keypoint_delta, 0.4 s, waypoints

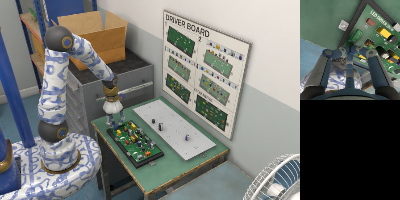R -180 839 1063, 0 100 -1, 55 -1 -84, 6, tips 0 -11 146, 10 6 146, -10 5 147. Base. Camera 879, 0 55 84, 100 1 0

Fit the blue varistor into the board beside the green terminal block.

R500507500503499495496500505t500501499i494499497m506499497 B500500500
